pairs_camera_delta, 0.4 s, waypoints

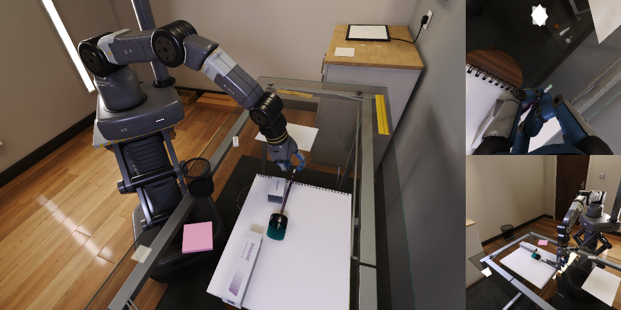R 175 38 732, 41 65 64, 85 -2 -52, 22, tips 0 -9 123, -17 0 79, 0 27 123, 7 0 110. Camera 563, -8 -75 -66

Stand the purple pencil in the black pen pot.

position x=+10 y=+20 z=+18 rotation rx=+0.2 ry=-0.6 rz=-0.1 grip=+1 thumb thumb_x=+0 thumb_y=+0 thumb_z=+0 index index_x=+0 index_y=+0 index_z=+1 middle middle_x=+0 middle_y=-1 middle_z=+0 ring ring_x=+1 ring_y=+0 ring_z=+0
